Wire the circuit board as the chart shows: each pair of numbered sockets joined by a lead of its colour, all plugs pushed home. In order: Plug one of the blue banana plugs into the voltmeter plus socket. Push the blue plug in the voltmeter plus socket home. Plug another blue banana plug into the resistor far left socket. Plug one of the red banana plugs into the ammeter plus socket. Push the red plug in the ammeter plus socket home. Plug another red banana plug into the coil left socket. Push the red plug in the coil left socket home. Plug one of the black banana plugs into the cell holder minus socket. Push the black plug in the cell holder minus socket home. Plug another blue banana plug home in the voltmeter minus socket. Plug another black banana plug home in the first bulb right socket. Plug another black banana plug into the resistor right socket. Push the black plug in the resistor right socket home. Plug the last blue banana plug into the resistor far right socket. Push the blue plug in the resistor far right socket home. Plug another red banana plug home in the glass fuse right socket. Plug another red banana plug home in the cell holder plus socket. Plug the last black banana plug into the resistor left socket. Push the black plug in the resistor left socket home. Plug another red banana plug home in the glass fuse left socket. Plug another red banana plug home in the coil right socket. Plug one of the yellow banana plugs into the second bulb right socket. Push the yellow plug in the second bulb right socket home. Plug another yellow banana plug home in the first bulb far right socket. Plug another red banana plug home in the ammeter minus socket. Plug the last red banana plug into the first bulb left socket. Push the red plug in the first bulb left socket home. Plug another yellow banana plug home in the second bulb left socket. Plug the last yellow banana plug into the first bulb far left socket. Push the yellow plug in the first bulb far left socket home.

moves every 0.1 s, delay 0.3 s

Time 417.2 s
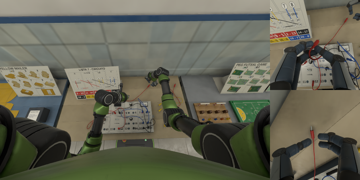C562 R538715381500600500579500438015t500483629i512515630m488515630e556649285 L477672330497585552599511487000t500507643i512488646m488502642e441655226 E500562

hold
hold
hold
hold
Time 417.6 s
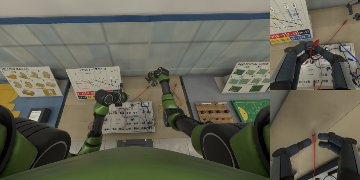C562 R536715381500600500579500438015t500483629i512515630m488515630e553649284 L476672330497585552599512487000t500507643i512488646m488502642e438655226 E500562

hold
hold
hold
hold
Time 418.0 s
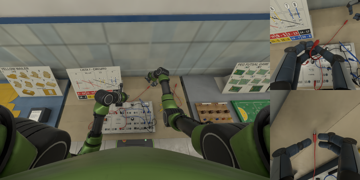C562 R537715381500600500579500438015t500483629i512515630m488515630e554649285 L477672330497585552599511487000t500507643i512488646m488502642e439655226 E500562

R498504497500501500500
R496509495
R493518492500503500500
R490524490500503500500
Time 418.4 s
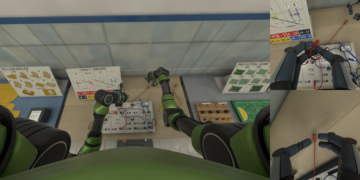C562 R537715381500600500579500438015t500483629i512515630m488515630e554649285 L477672330497585552599511488000t500507643i512488646m488502642e439655226 E500562

R490527490500504500500
R492526492 Lt500481490i500529483m500510494
R495523494
R498520496t500504500i500496500m500496500
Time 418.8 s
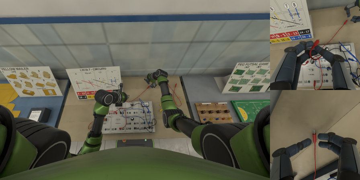C562 R535720379500600500577500437015t500483629i512515630m488515630e553650283 L476672330497585552599511488000t500507643i512488646m488502642e439655226 E500562

R500515498i500495500m500495500
R500510500t500504500i500495500
R501508498t500499501i500500501m500498500
R501506498t500501500i500499499m500499499
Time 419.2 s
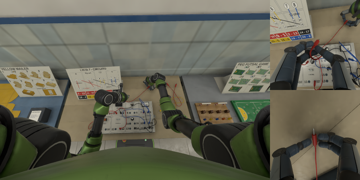C562 R533727377500600500576500435014t500484629i512514630m488515630e552650283 L476672330497585552599511488000t500507643i512488646m488502641e439655226 E500562

R501502498t500503499i500497499m500497499
R501495498t500505498i500496498m500496498 L500501500
R501483498 L499501496499498500500
R499468498i500496498m500496498 L497501489497496499500
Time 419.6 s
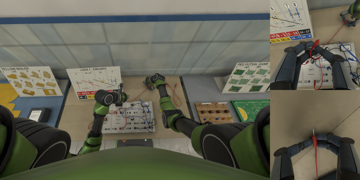C562 R533728378500600501576501435008t500486628i512512630m488512630e553650284 L477672331497585552599511488000t500507643i512488646m488502641e439655227 E500562

R495453496 L493501475493491498500
R490445491500499501500 L489503461489485498500
R482440487500497501500 L486506448484479497500
R475440482499496501500 L484510440480474497500
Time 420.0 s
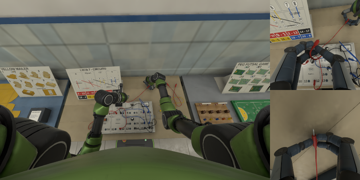C562 R533724377500600500576500435007t500487628i512511630m488511630e552651281 L476672329496586551599511489000t500507643i512488646m488502641e439655225 E500562

R468442477497494501500 L483514436478472498500
R463446474494493500500 L483518435476471499500t500481491i500530482
R457452471490492499500 L485524437475470500500
R453457468487491498500 L486530440474469501500
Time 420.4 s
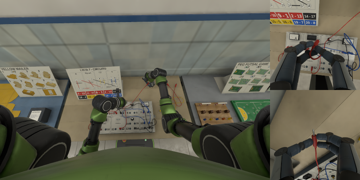C562 R528705374499600500577501437007t500487628i512511630m488511630e552652277 L472674315490593536599508508000t500507643i512488646m488502641e435652217 E500562

R449464465484490496500 L488537447474468503500
R446469463482490494500 L490542456475468504500
R444475461480489491500 L493544467477470505500
R443479461478489489500 L495543477480473505500
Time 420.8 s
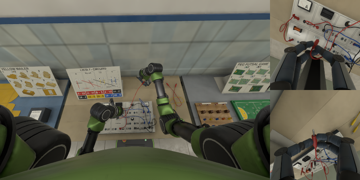C562 R515688365500600492582496443007t500487628i512511630m488511630e548652278 L467681294484599505592513537000t500508644i512488646m488502641e429647207 E500562

R443485461476488486500 L497535486485480504500
R446489462474489484500 L499525492490486503500
R454494467476490484500 L499514497
R464497473480492486500
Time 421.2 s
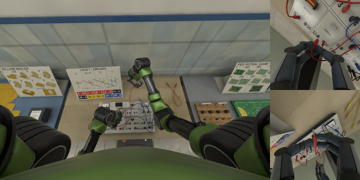C562 R498679352510596473587478456007t500487628i512511630m488511630e539648284 L464694280483595473574530561000t500508644i512489646m488503641e428646206 E500562

R478499482486495491500
R488499490492498495500 L501501499
R496500496
hold
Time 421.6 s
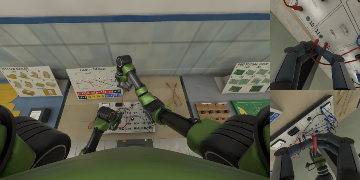C562 R483676341531582451585453476007t500487628i512511630m488511630e526640292 L464700278485592463565538566000t500508644i512489646m488503641e430648207 E500562

hold
hold
L500503499500500498500
L500506499500500496500
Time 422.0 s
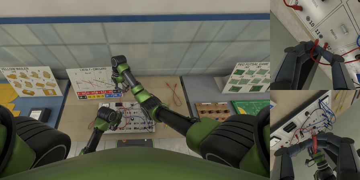C562 R479676338536576446583448481007t500487628i512511630m488511630e522637295 L464700278485592463565538566000t500508644i512489646m488503641e430648207 E500562

L499510498500500494500
L499513498501500492500
L499514498501500493500
L499514498501499494500
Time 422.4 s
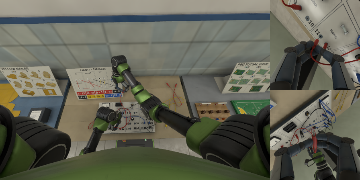C562 R479676338535576446583448481007t500487628i512511630m488511630e523637294 L464701278487592463566536566000t500508644i512489646m488503641e430647206 E500562

L500513499
L500513499
L501513500
L501513500
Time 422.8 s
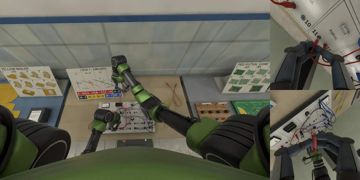C562 R479676338535576446583448481007t500487628i512511630m488511630e523637295 L463705278494593463568530566000t500508644i512489646m488503641e434646203 E500562

L501514500
L501513501
L501513500
L501512499t500476485i500524490m500510494
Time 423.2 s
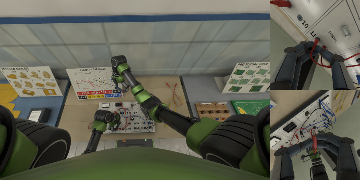C562 R479676338535577446583448481007t500487628i512511630m488511630e522637295 L464709278495593464568530567000t500507644i512489645m488503641e435646203 E500562

hold
hold
hold
hold
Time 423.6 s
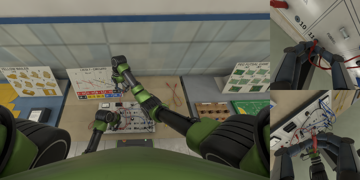C562 R480676338535576446583448481007t500487628i512511630m488511630e523637294 L464711279495593464568530567000t500505642i512487646m488502641e435647204 E500562

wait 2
L500507497
Lt500480488i500526488
hold
L500507497
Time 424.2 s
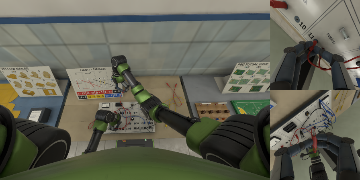C562 R479676338535576446583448481007t500487628i512511630m488511630e523637295 L464711279495593464568530567000t500504641i512486646m488502642e435647204 E500562

L500508497
hold
L500508497
L500509497
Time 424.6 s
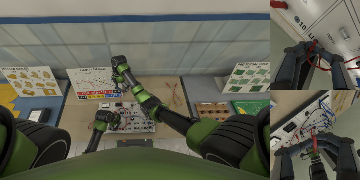C562 R479676338535576446583448481007t500487628i512511630m488511630e523637295 L463711279495593464568530567000t500504641i512486646m488501642e435647204 E500562

hold
hold
hold
hold
hold
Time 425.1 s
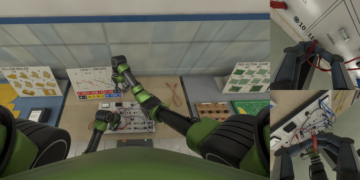C562 R479676338535576446583448481007t500487628i512511630m488511630e522637295 L463712279495593464568530567000t500503641i512486646m488501642e435647204 E500562

hold
L501504496t500483490i500523490m500509496
L501503496t500495497i500513495m500498500
L501502496t500510503i500501499m500486504
L501501497t500515504i500496500m500482505
L501501497t500515504i500495500
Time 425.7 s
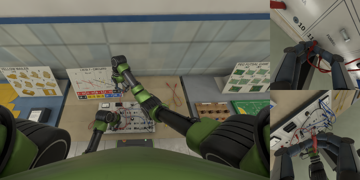C562 R479676338535576446583448481007t500487628i512511630m488511630e523637294 L463712279495593464568530567000t500504641i512486646m488501642e435647204 E500562

Lt500509502m500491502
L500497499t500502500
L500492500i500500501
L499483500t500499500i500501500
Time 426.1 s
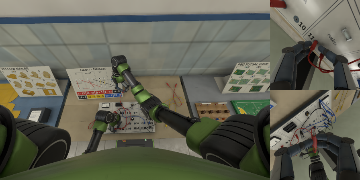C562 R479676338535576446583448481007t500487628i512511630m488511630e523637295 L464712278495593464568530567018t500518645i512483646m488485646e435646203 E500562

L499475500i500501500
L497467499500501500500
L495464500501502500500t500502500i500498500m500498500
L493465502503507500500
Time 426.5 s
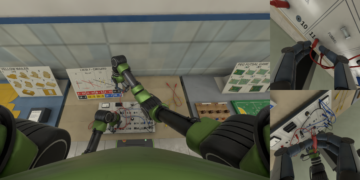C562 R479676338535576446583448481007t500487628i512511630m488511630e523637294 L463709278495593464568530567020t500519645i512482647m488483647e435646203 E500562

L494469506506513501500
L496475511511523501500
L498480516515531501500
L499484520519536501500
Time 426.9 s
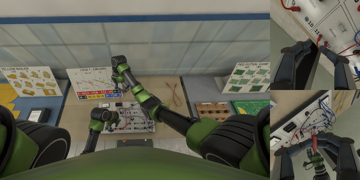C562 R479676338535576446583448481007t500487628i512511630m488511630e523637295 L462697279494594466571528565023t500520645i512481647m488481647e436646202 E500562

L500485522521539502500
L500485525523540502500
L501483528524539502500
L501481531526538502500
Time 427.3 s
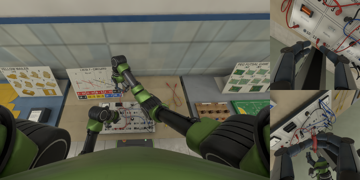C562 R479676338535576446583448481007t500487628i512511630m488511630e523637294 L460691285484598486589520541023t500521645i512480647m488481647e435646202 E500562

L503479533527537502500
L505476535529536503500
L507474538531535503500
L511471542533534503500
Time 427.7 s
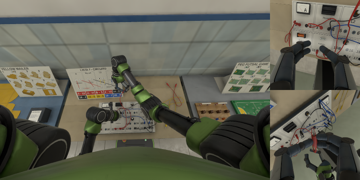C562 R479676338535576446583448481007t500487628i512511630m488511630e523637295 L460685295483596520599516504023t500521645i512480647m488481647e435645200 E500562

L515469545534531502500
L520469548533528501500
L523472547531523499500
L522483540525517498500
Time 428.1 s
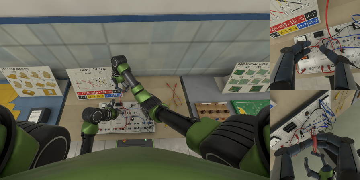C562 R479676338535576446583448481007t500487628i512511630m488511630e523637295 L463676309496583556593524473023t500521645i512480647m488481647e439644198 E500562

L519495531518511498500
L513507519511506498500
L508513510
L503513504
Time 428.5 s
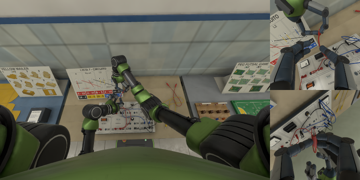C562 R479676338535576446583448481007t500487628i512511630m488511630e523637294 L470667324513560579585534460023t500521645i512480647m488481647e441647203 E500562

hold
hold
L501502499
hold
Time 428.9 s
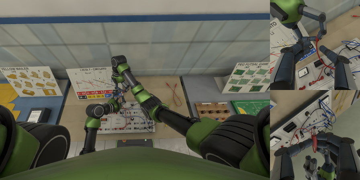C562 R479676338535576446583448481007t500487628i512511630m488511630e523637294 L473669328517555582584536459023t500521645i512480647m488481647e441648205 E500562

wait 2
L502502503
L504504506
L507507512
L510508516t500496500i500504500m500504500
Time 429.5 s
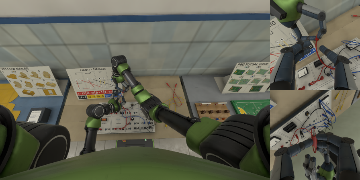C562 R479676338535576446583448481007t500487628i512511630m488511630e523637294 L473671328517555582584536459023t500521645i512480647m488481647e441648204 E500562

L510508516t500495500i500505500m500505500
L508507513t500495500i500505500m500505500
L505505507t500495500i500505500m500505500
L503503503t500497499i500502499m500502499
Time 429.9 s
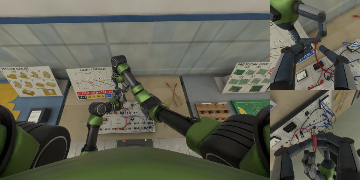C562 R479676338535576446583448481007t500487628i512511630m488511630e523637295 L475672332517555582584536459020t500519645i512482647m488482647e440649208 E500562

Lt500488495i500510496m500509496
Lt500497499i500504499m500503499
Lt500489496i500510497m500508498
Rt500503499m500497499 L500501500t500484492i500515494m500511496
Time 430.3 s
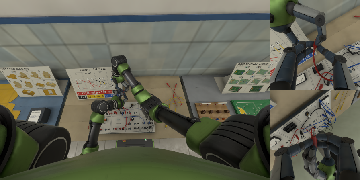C562 R480676338535576446583448481007t500487628i512511630m488511630e523637294 L477674335517555582584536459010t500513645i512486646m488487646e439651212 E500562

Rt500501500i500499500m500499500 Lt500481490i500518492m500513494
Rt500499500i500501500m500501500 Li500519491m500510495
Rt500498499i500503500m500503500 Lt500483491i500522490m500508496
Rt500497499i500504500m500504500
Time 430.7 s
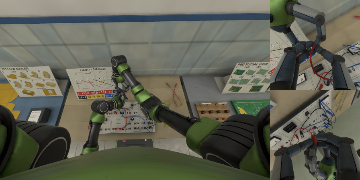C562 R479676338535576446583448480007t500487629i512511630m488510629e523637295 L477674335517555582584536459000t500507643i512487646m488498643e439651212 E500562

Rt500496499i500505500m500505500 Lt500483491i500523490
Rt500495500i500506500m500506501 Lt500482490i500523489m500508496
Rt500496501 Li500524489
Rt500498501m500503501 Lt500482490i500525488m500509496
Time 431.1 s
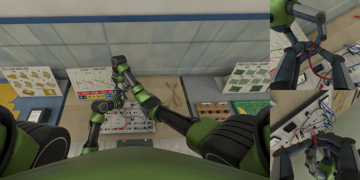C562 R479676338535576446583448481013t500484628i512514630m488513629e523637295 L476674335517554582584536459000t500507642i512487646m488500642e440651212 E500562

R500499501t500500501i500501501 L500500498
R499496503 L499499497499500500500t500481489i500526487m500509495
R498492508501499500500 L496498493t500480489m500510495
R498488512503498501500t500503500i500497500m500497500 L491498491498498500500m500510494
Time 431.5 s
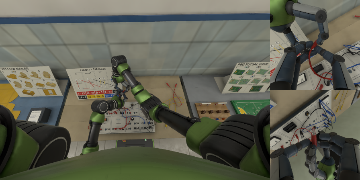C562 R479676338535576446583448481022t500480629i512519630m488518630e523637294 L476674335517555582584536459000t500506642i512487646m488501642e440651212 E500562

R501487512508495503500t500502499i500498499m500499500 L480501488495492501500i500527486
R507488509513492506500t500503500i500497499m500497500 L468505486491486501500
R518492503520486508500t500502499m500499499 L454511482485478502500
R527495497525480509500t500501501m500499501 L445516478480472502500
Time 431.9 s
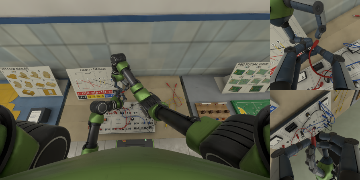C562 R479673341536578448584449481019t500481629i512518631m488517630e522636296 L475673333516556581584535459000t500506642i512487646m488501642e440650211 E500562

R536497493529474507500t500501500i500499500m500499500 L442521471476467501500
R542498490530469504500t500499501i500500501m500501501 L444525464473465501500
R547499488530465500500t500500501m500499500 L450527455471464500500
R551500487528463496500 L458529448470465500500
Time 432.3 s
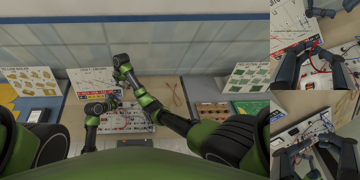C562 R483671343535588468590459483016t500483629i512516630m488516630e526641290 L462676328500567575591532472000t500506642i512487646m488501642e444649207 E500562

R553500486526461491500 L468530441470467500500
R555501485523460487500 L479530437470469500500
R556502483520460483500 L491529434469474501500
R557504481516459480500 L500527435469478502500
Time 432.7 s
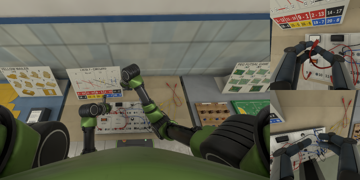C562 R500670341535592518592463508015t500483630i512516631m488515631e538652272 L443686312475588541596527503000t500506642i512487646m488501642e449648205 E500562

R558508478512459477500 L508524440471485502500
R560512476508460475500 L513520448475491503500
R561516472503460473500 L513516460481496502500
R561520469499461472500 L511511472487499502500t500481490i500528485
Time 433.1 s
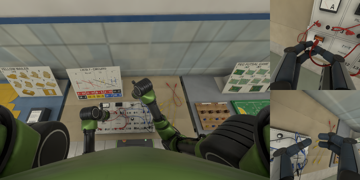C562 R518670337534577553573443536015t500483630i512516631m488515630e552657252 L440695291468595501593531520000t500506642i512487646m488501642e449646201 E500562

R558523467494461472500 L507507484492500501500
R555526465490462472500 L504503492t500478487i500524489
R548529465486462474500
R542531464482462475500
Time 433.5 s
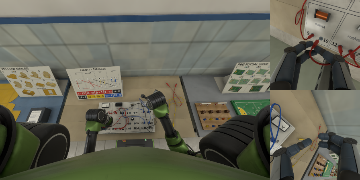C562 R538675328527566570532425558015t500483630i512516631m488515630e564655230 L444700278466592480591538518000t500506642i512487646m488501642e443645200 E500562

R534532465479461478500
R529534466477462480500
R525538467475462483500
R522541467472463485500
